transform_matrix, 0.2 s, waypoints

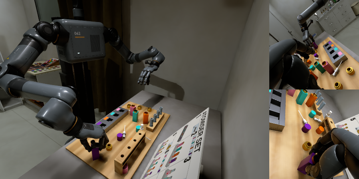R 563 -282 66, 1 0 -100, 41 91 0, 21, tips 17 28 123, 25 65 125, 6 66 124, -13 40 61. L 447 192 181, 5 -34 -94, -12 93 -35, 96, tips 17 13 122, 29 -106 123, 6 -107 125, -18 -107 121. Camera 925 -482 493, -58 70 -40, 76 65 4
right matrix: -0.913 0.409 0.005 0.563 0.409 0.913 0.000 -0.282 -0.005 0.002 -1.000 0.066; gripper: 0.021; thumb: 0.017 0.028 0.123; index: 0.025 0.065 0.125; middle: 0.006 0.066 0.124; ring: -0.013 0.040 0.061
left matrix: -0.991 -0.120 0.054 0.447 -0.131 0.930 -0.343 0.192 -0.009 -0.347 -0.938 0.181; gripper: 0.096; thumb: 0.017 0.013 0.122; index: 0.029 -0.106 0.123; middle: 0.006 -0.107 0.125; ring: -0.018 -0.107 0.121

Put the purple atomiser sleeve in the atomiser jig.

right matrix: -0.916 0.401 0.005 0.562 0.401 0.916 0.000 -0.281 -0.005 0.002 -1.000 0.069; gripper: 0.006; thumb: 0.020 0.055 0.113; index: 0.024 0.051 0.120; middle: 0.006 0.053 0.119; ring: -0.013 0.041 0.058
